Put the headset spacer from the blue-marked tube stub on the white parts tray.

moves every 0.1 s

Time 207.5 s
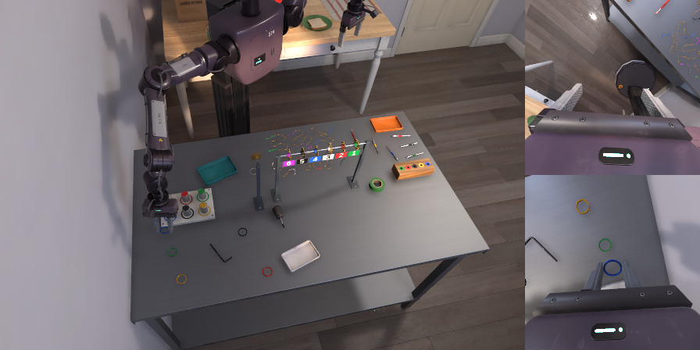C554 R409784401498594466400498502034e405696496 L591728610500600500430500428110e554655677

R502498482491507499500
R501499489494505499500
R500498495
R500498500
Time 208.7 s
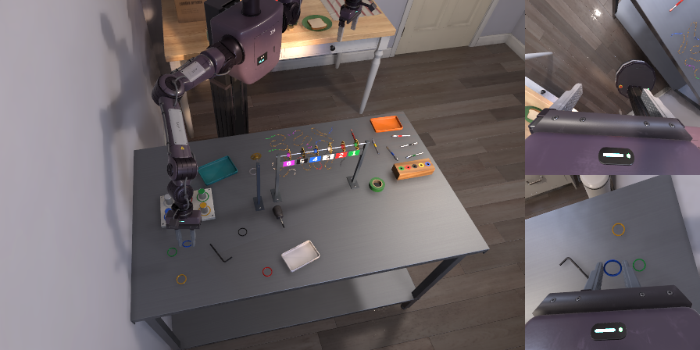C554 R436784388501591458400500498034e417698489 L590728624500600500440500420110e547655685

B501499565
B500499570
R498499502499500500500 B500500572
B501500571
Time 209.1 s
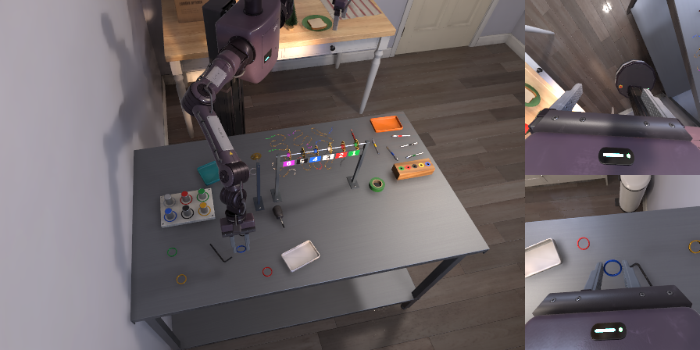C554 R485784384510591459403500476034e443698479 L584728648500600500458500409110e529655698

B501500566
B500500559
B500500549
B500499536
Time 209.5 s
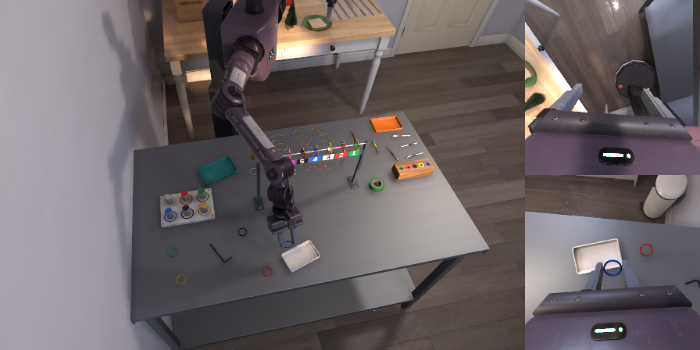C554 R519784389516591461408500462034e467698475 L577728665500600500473500404110e512655706

B500499523
R499499501 B500500510
hold
hold
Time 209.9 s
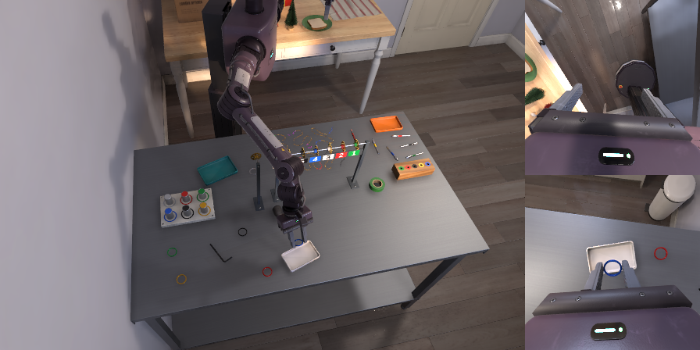C554 R529784391518591462409500458034e473698475 L574728668500600500477500403110e508655708

hold
hold
R499502501
R499505500
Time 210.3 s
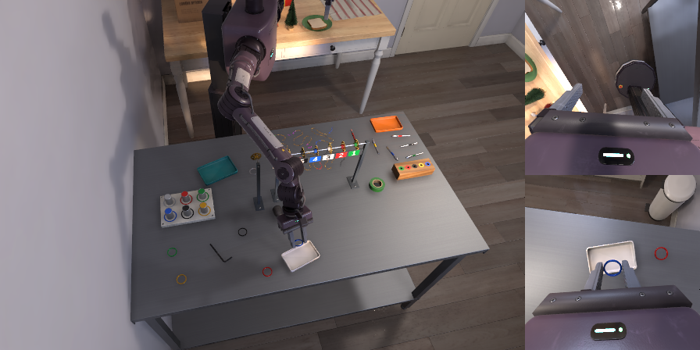C554 R529785390518591462409500458034e473698475 L574728669500600500477500403110e508655708

R500508500
R501511499
R501514498
R501516498
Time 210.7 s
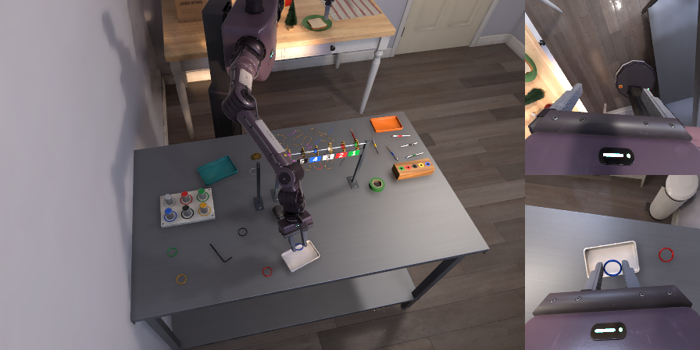C554 R529791389518591462409500458034e476700475 L574728669500600500477500403110e508655708

R501517498
R501517498
R501515499
R501512499
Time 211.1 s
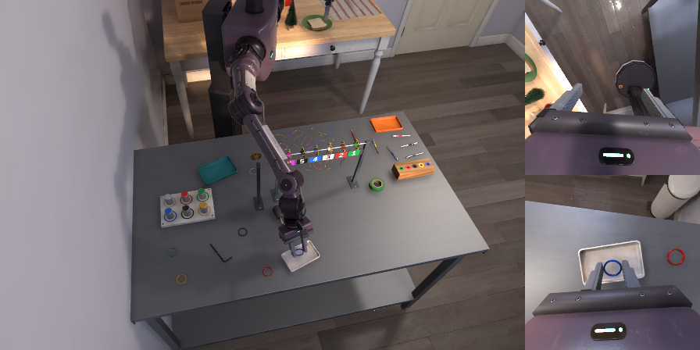C554 R530799388518591462409500458034e482702474 L574728668500600500477500403110e508655708

R500509500
R500506500500500500500
hold
R499500502
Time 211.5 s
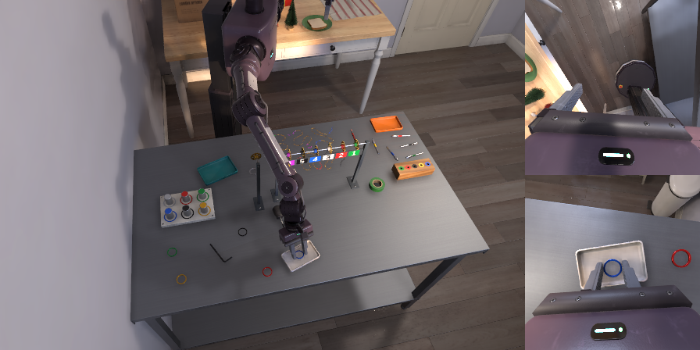C554 R531802387518591462409500458034e484704474 L574728669500600500477500403110e508655708

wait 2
R499498502500500500510
hold
R499498501
hold
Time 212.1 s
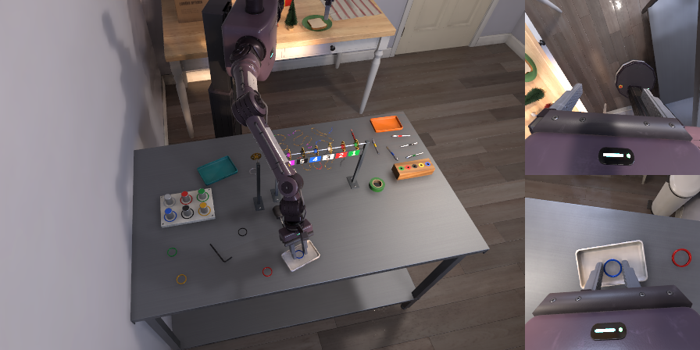C554 R531802388518591462409500458037e484704474 L574728669500600500477500403110e508655708

hold
hold
hold
R499494501
R499489502
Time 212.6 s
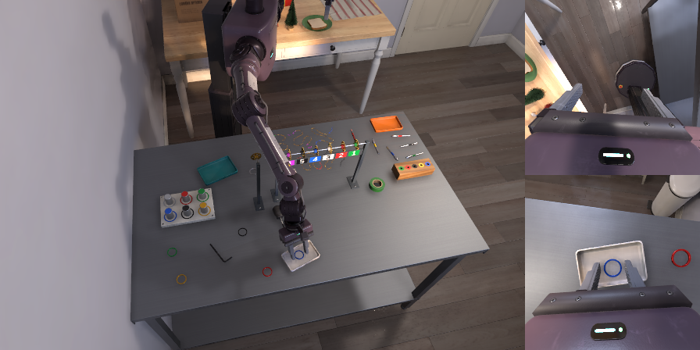C554 R531802388518591462409500458044e484704474 L574728669500600500477500403110e508655708

R499482502
R499477502500500500506
R498471504
R496468506500500500516
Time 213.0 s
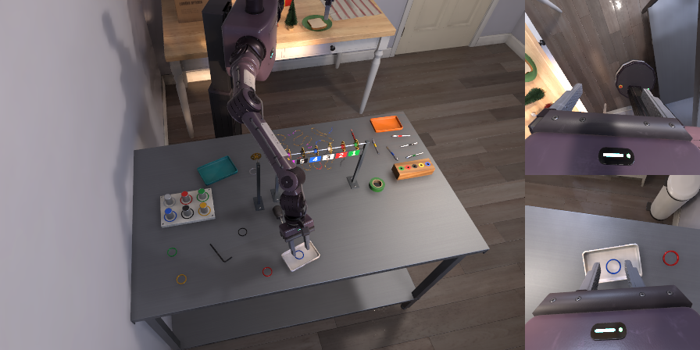C554 R531792388518591462409500458044e480700474 L574728669500600500477500403110e508655708

R496466509
R495467511500500500523
R495472511e485491503
R495476509500500500503
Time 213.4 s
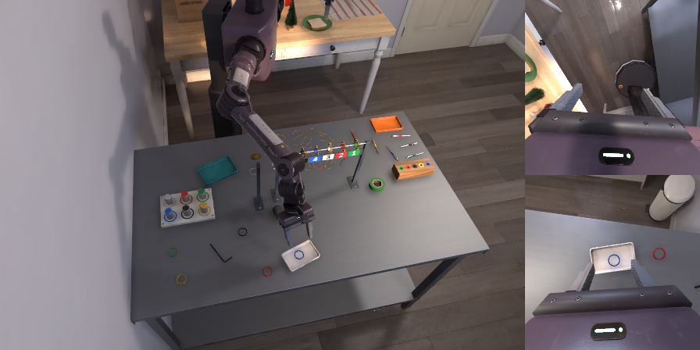C554 R529780391518591462409501458067e471697475 L574728669500600500477500403110e508655708

R496481507
R497488506
R498494504
R499497502
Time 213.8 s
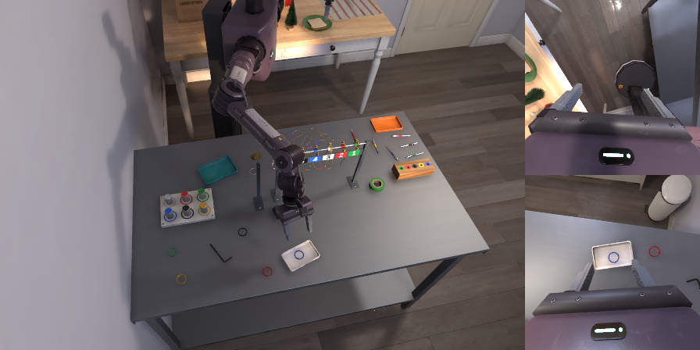C554 R528773393518591462409500458070e468695476 L574728669500600500477500403110e508655708

hold
hold
hold
hold
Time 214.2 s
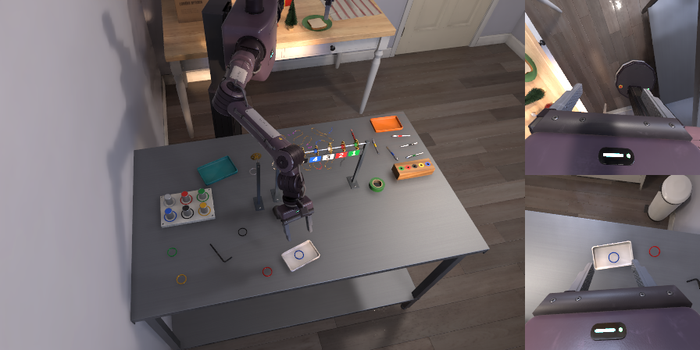C554 R528773393518591462409500458070e469695476 L574728669500600500477500403110e508655708

hold
hold
hold
hold
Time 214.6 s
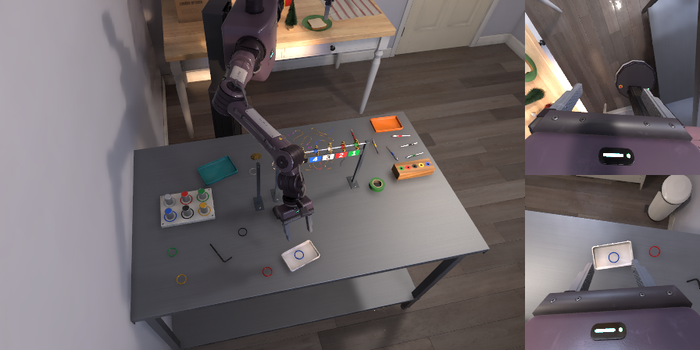C554 R528773393518591462409500458070e469695476 L574728669500600500477500403110e508655708

done
